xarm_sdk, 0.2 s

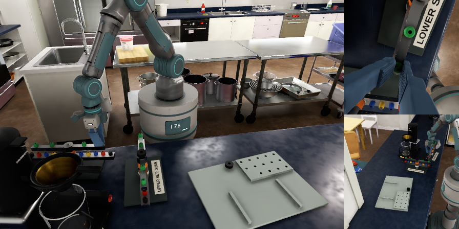R 304 -405 136, 0 0 -100, -95 31 0, 13. Base. Camera 1120 -377 720, -81 29 -52, 34 94 -1
arm.set_servo_cartesian([304.4, -404.7, 136.0, 179.9, 0.2, -108.1])
arm.set_gripper_position(125)
base.move(0.0, 0.0, 0.0)

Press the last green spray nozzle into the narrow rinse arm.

arm.set_servo_cartesian([304.8, -404.6, 136.6, 180.3, 0.3, -108.1])
arm.set_gripper_position(221)
base.move(0.2, 0.2, 0.0)
